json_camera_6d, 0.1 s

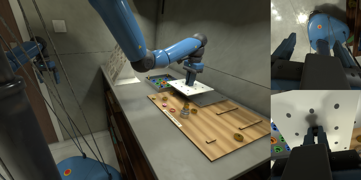R 304 -38 738, -1 89 45, 38 42 -82, 13. L -531 -55 817, -2 89 45, 100 5 -7, 94. Base. Camera 377, 1 -89 -46
{"right": {"position": [0.304, -0.038, 0.738], "rotation": [0.926, -0.165, 0.338, 0.376, 0.422, -0.825], "gripper": 0.013}, "left": {"position": [-0.531, -0.055, 0.817], "rotation": [0.087, -0.452, 0.888, 0.996, 0.053, -0.071], "gripper": 0.094}, "base": [0.000, 0.000, 0.000]}

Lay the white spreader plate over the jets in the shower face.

{"right": {"position": [0.272, -0.059, 0.777], "rotation": [0.926, -0.164, 0.340, 0.377, 0.426, -0.822], "gripper": 0.000}, "left": {"position": [-0.531, -0.055, 0.817], "rotation": [0.087, -0.452, 0.888, 0.996, 0.053, -0.071], "gripper": 0.094}, "base": [0.000, 0.000, 0.000]}
